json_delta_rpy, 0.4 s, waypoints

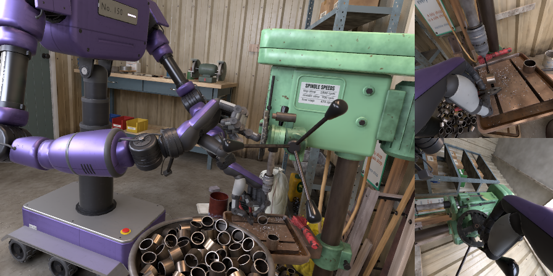R 838 -234 410, 96 23 -14, -6 67 74, 0, tips 37 77 140, 30 83 218, 11 76 130, -17 70 116, -39 68 105. L 825 -6 5, 16 -28 -95, -88 -48 0, 11, tips 29 -55 196, 30 -108 198, 11 -76 130, -17 -70 116, -37 -68 104. Camera 974 -1077 612, -32 91 -25, 93 35 9

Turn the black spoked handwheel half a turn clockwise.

{"right": {"position": {"x": 21.9, "y": -1.4, "z": -7.4}, "rotation": {"roll": -0.1, "pitch": 0.4, "yaw": -0.2}, "thumb": {"thumb_x": 0.4, "thumb_y": 0.3, "thumb_z": 0.4}, "index": {"index_x": 0.2, "index_y": 1.4, "index_z": 0.3}, "middle": {"middle_x": 0.1, "middle_y": 0.3, "middle_z": 0.5}, "ring": {"ring_x": 0.1, "ring_y": 0.3, "ring_z": 0.2}, "little": {"little_x": 0.1, "little_y": 0.0, "little_z": -0.1}}, "left": {"position": {"x": 0.1, "y": 0.0, "z": -0.1}, "grip": 0.02, "thumb": {"thumb_x": 0.1, "thumb_y": -5.0, "thumb_z": 0.1}, "index": {"index_x": 0.5, "index_y": 7.9, "index_z": 0.1}, "middle": {"middle_x": -0.2, "middle_y": -0.8, "middle_z": -0.1}, "ring": {"ring_x": -0.9, "ring_y": -0.1, "ring_z": -0.2}, "little": {"little_x": 0.2, "little_y": 0.1, "little_z": 0.1}}}
